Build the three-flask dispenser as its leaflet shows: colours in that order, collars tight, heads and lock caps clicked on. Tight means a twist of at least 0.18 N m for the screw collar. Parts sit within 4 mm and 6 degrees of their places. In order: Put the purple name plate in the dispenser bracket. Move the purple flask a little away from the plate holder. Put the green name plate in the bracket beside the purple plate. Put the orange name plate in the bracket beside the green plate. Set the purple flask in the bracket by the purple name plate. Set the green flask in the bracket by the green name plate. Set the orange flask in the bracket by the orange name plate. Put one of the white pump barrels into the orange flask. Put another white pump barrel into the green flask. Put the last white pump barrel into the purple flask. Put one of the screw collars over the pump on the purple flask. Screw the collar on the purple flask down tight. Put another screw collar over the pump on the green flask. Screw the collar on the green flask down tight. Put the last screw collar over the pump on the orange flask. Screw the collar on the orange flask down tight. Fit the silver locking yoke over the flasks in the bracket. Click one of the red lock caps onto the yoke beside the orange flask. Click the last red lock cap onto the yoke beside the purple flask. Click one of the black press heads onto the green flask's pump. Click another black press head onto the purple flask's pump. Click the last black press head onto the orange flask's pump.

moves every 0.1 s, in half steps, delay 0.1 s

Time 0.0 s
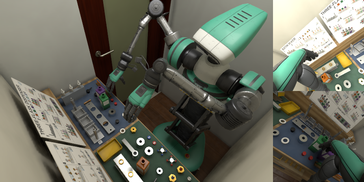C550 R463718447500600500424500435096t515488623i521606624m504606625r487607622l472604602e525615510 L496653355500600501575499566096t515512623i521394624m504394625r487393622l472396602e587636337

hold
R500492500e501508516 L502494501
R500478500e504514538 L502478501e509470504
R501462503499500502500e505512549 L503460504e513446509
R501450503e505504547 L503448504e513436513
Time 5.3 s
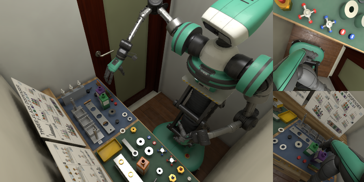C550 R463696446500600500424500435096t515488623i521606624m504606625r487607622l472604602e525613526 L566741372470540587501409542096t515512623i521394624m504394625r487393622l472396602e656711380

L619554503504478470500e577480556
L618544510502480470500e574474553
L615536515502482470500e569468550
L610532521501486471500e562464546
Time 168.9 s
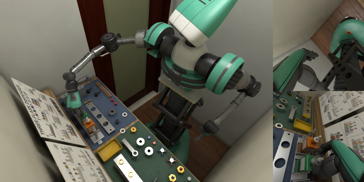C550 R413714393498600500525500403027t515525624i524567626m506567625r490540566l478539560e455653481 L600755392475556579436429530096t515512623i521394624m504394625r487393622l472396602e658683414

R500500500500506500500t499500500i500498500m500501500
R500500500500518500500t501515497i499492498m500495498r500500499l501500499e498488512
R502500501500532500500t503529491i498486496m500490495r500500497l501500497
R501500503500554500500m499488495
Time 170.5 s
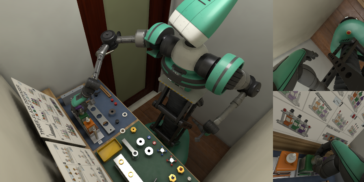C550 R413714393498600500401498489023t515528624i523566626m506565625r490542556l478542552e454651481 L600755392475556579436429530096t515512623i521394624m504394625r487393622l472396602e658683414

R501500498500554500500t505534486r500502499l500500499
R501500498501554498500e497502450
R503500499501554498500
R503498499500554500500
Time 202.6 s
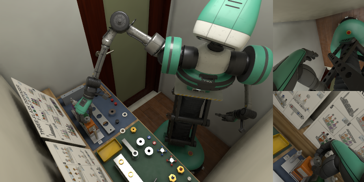C550 R425709378497600494441493419024t516525624i524563626m507564625r490543556l478541551e476604450 L643755410435556551430429488096t515512623i521394624m504394625r487393622l472396602e678683461

R497500502510500493500t502522494
R501504494512500492500t502521494
R503506493508508494500t502520494
R501502502503524498500t503520494
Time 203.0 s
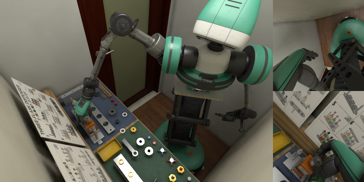C550 R425709378501600501440502420024t515525624i524563626m507564625r490543556l478541551e479595429 L643755410435556551430429488096t515512623i521394624m504394625r487393622l472396602e678683461

R501502509500534500500e476538606
R504500509498536501500t503521494e476554609
R502500503497552502500t503524492i497486495m499491496e479562585
R501500497497576502500t503527491i497485495m499489496
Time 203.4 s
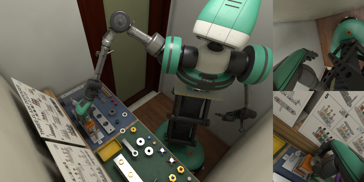C550 R426710379501600499418500442024t515525624i524563626m506564625r490543556l478541551e475605450 L643755411435556551430429488096t515512623i521394624m504394625r487393622l472396602e678683461

R498500494499590503500t504528490i497484494m499488495
R498500494501594502500
R501500497500598500500
R497502502500604500500
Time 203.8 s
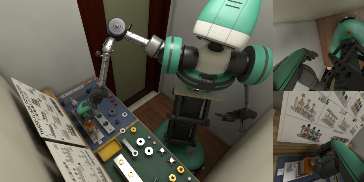C550 R425709377498600497401499517023t516526624i524564626m505564625r490543556l478541551e469618449 L643755410435556551430429488096t515512623i521394624m504394625r487393622l472396602e678683461

R496506505502606499500
R499510503502606499500
R502510503503596498500
R504510502503582498500
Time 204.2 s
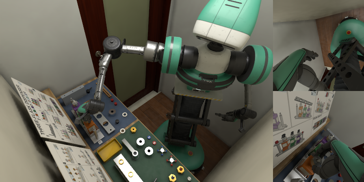C550 R425710378497600499433499574023t516526624i524564626m505564625r490543556l478541551e464642440 L643755410435556551430429488096t515512623i521394624m504394625r487393622l472396602e678683461

R504510502502552499500
R501510502502522499500
hold
hold
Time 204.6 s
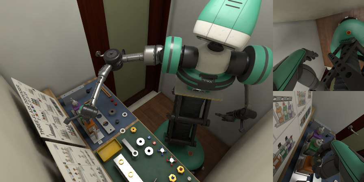C550 R425710378497600500452499588023t516526624i524564626m505564625r490543556l478541551e465651436 L643755410435556551430429488096t515512623i521394624m504394625r487393622l472396602e678683461

R500498500
R498488501501498497500t502527491
R498490501499490498500t502524492i497485495m501490496
R499494503500482500500t501519495i498487496m501493498
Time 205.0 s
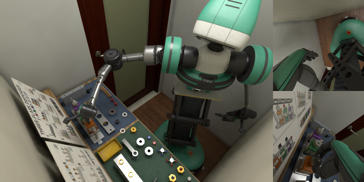C550 R425709378498600499450499586023t515526624i524564626m506564625r490543556l478541551e464649436 L643755410435556551430430488096t515512623i521394624m504394625r487393622l472396602e678683461

R502498503500474500500
R501498502500468500500i498488496m500492497
R500500500500464500500
R500500500500464500500
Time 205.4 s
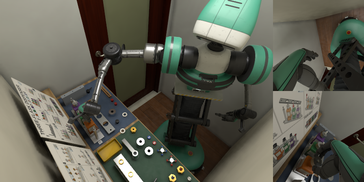C550 R425709378498600499432499573024t514525624i524563626m507564625r490543556l478541551e464641440 L643755410435556551430429488096t515512623i521394624m504394625r487393622l472396602e678683461

R500498500500464500500
R500498500500464500500t503520494
R503498501500464500500
R503498501500464500500
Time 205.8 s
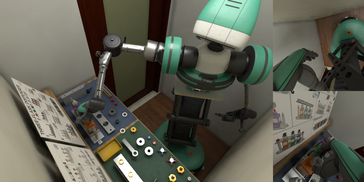C550 R425708378498600499415499552024t515525624i524563625m507564625r490543556l478541551e465630444 L643755410435556551430429488096t515512623i521394624m504394625r487393622l472396602e678683461

R501498502500464500500t503520494
R500498500500464500500
R500498500500466500500
R500498500500466500500
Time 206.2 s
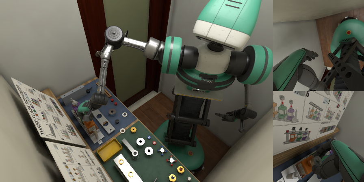C550 R425708378498600499404498528024t515525624i524563625m507564625r490543556l478541551e468621446 L643755410435556551430429488096t515512623i521394624m504394625r487393622l472396602e678683461

R500498500500464500500
R500498500500464500500
R500498500500464500500
R500498500500464500500
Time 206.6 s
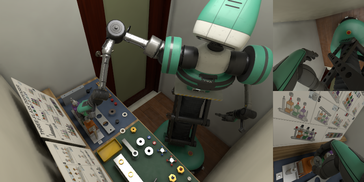C550 R425708378498600499400498497024t515525624i524563625m507564625r490543556l478541551e470615449 L643755410435556551430429488096t515512623i521394624m504394625r487393622l472396602e678683461

R500498500500464500500
R500498500499464498500
R500498500499464498500
R500498500500466500500
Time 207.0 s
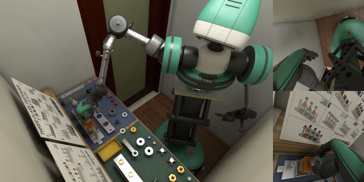C550 R426708378500600499403499474024t515525624i524563625m507564625r490543556l478541551e473610452 L643755410435556551430429488096t515512623i521394624m504394625r487393622l472396602e678683461

R500498500500464500500
R499498498498464501500
R498498501498464501500
R500498500500464500500
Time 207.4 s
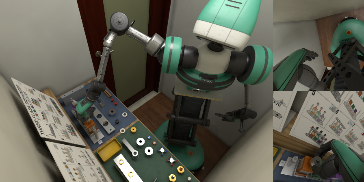C550 R425708378499600498414499449024t515525624i524563625m507564625r490543556l478541551e475607453 L643755410435556551430429488096t515512623i521394624m504394625r487393622l472396602e678683461

R500498500502464499500
R500498500500466500500
R502498499500470500500
R498498504500476500500e516456435
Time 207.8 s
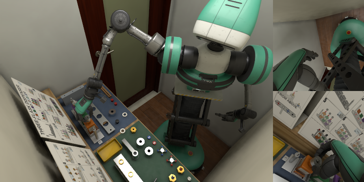C550 R426707379500600499429499429024t515525624i524563625m507564625r490543556l478541551e477602448 L643755410435556551430429488096t515512623i521394624m504394625r487393622l472396602e678683461

R497500499498480501500
R499500496498482501500
R502500496499484498500
R503500498501490497500
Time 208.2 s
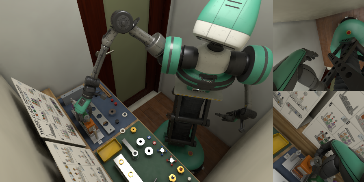C550 R425707378500600499441499419024t515525624i524563625m507564625r490543556l478541551e481594431 L643755410435556551430429488096t515512623i521394624m504394625r487393622l472396602e678683461

hold
hold
hold
R500500500498500501500
